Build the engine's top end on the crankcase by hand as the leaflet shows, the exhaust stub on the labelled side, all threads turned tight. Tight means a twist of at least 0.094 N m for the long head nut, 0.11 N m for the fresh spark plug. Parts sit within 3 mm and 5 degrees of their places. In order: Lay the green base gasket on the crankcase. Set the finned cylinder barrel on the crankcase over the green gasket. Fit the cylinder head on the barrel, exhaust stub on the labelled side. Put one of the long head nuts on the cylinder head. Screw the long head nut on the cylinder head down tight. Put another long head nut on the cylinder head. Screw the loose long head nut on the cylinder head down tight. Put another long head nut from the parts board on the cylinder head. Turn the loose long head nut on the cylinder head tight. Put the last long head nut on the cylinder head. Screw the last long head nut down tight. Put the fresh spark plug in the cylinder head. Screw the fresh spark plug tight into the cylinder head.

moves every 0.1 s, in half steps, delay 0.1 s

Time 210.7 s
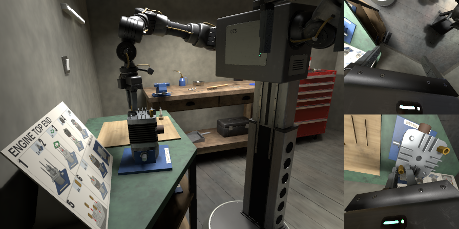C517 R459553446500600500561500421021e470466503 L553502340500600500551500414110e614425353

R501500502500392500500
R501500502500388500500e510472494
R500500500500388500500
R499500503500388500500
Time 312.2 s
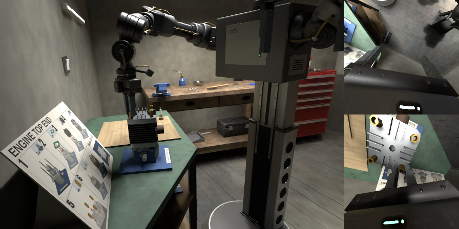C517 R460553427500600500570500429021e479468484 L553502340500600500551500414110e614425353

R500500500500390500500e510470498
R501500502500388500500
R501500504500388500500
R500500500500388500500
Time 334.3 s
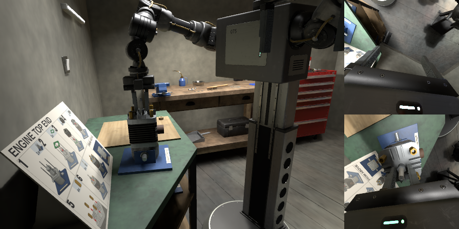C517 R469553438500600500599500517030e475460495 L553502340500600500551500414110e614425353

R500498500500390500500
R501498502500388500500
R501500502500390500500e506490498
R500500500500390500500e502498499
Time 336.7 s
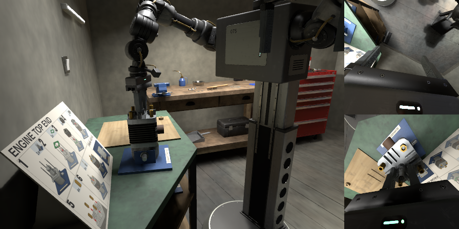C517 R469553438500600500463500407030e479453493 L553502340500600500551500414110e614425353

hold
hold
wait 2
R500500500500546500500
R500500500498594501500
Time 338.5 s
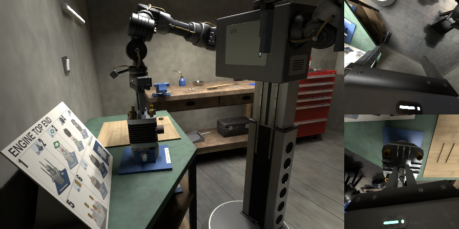C517 R469553438500600500468500595019e474463496 L553502340500600500551500414110e614425353

R500500500501612502500
R500498500500610500500e498504501
R500498500500612500500e500500500
R500498500500610500500e502496499
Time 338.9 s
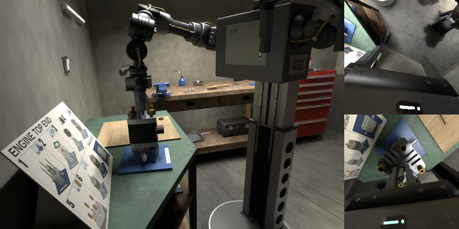C517 R469553438500600500549500587019e474464496 L553502340500600500551500414110e614425353

R500498500500610500500e502494499
R500498500500610500500e500498500
R500498500500612500500e500498500
R500498500500612500500e500500500
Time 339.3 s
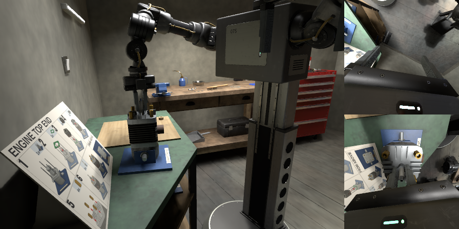C517 R469553438500600500597500523019e474463496 L553502340500600500551500414110e614425353

R500498500500612500500e500500500
R500498500500608500500e500500500
R500498500500586500500
R500498500500562500511
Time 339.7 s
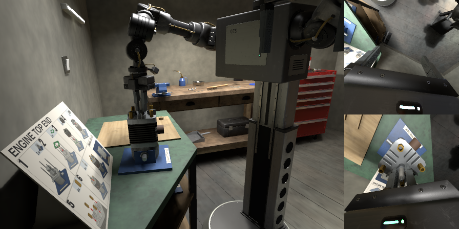C517 R469553438500600500583500444019e474463496 L553502340500600500551500414110e614425353

R500498500500532500500
hold
hold
R501500502500492500500
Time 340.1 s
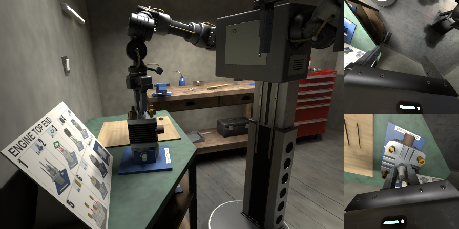C517 R469553438500600500563500422030e473465496 L553502340500600500551500414110e614425353

R501500502500454500500
R500500500500412500500e509478494
R500500500500392500500
R500500500500388500500
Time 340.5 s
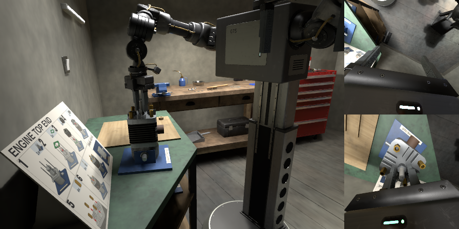C517 R469553438500600500585500447030e474463496 L553502340500600500551500414110e614425353

R502500499500390500500e512474493
R500500500500388500500
R501498502500388500500
R501498502500390500500
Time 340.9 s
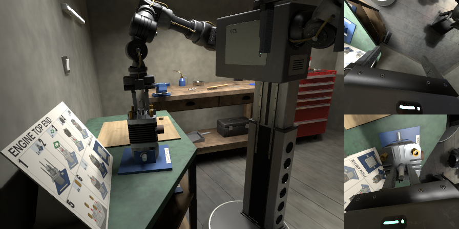C517 R469553438500600500596500529030e476458494 L553502340500600500551500414110e614425353

R500498500500390500500
R500500500500388500500e507492495
R500500500500388500500e500500500
R498500501500390500500e498502501
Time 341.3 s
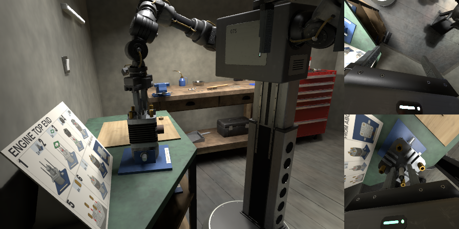C517 R469553438500600500543500590030e478454493 L553502340500600500551500414110e614425353

R498500501500388500500
R501500502500388500500e501498502
R502498499500390500500e499502503
R500500500500390500500e499502503
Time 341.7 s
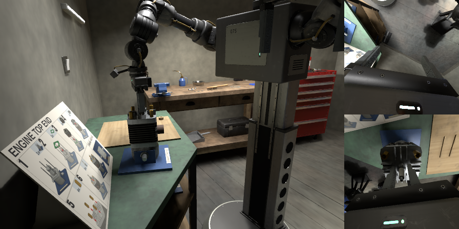C517 R469553438500600500462499592030e479454493 L553502340500600500551500414110e614425353

R500500500500388500500e499500503
R500500500500390500500
R500500500500388500500e499500503
R500500500500388500500e493508505
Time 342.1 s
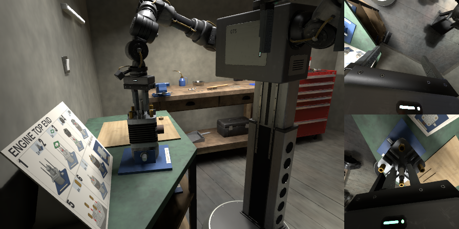C517 R469553438500600500406499534030e479453493 L553502340500600500551500414110e614425353

R501500502499390498500
R500500500500388500500e499500503
R500500500500386500500e499502503
R500500500500392500500e498504501
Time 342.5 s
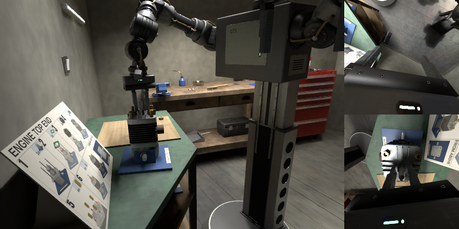C517 R469553438499600500412499453030e478454493 L553502340500600500551500414110e614425353

R500498500500414500500
R501500502500436500500
R500498500500464500500
hold
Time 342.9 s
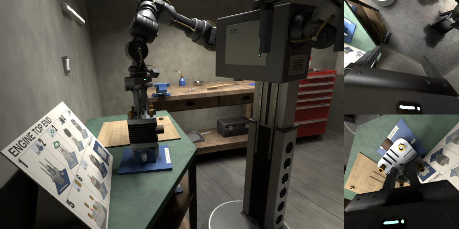C517 R469553438500600499460499408030e479453493 L553502340500600500551500414110e614425353

R500500500
R500502500500500500469
hold
hold
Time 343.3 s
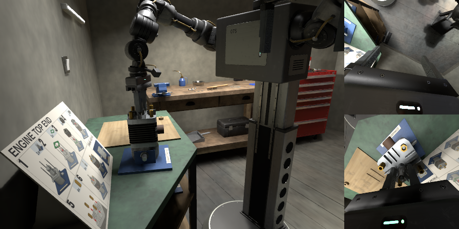C517 R469553438500600500465500406030e479453493 L553502340500600500551500414110e614425353

R501498502
hold
hold
hold
hold
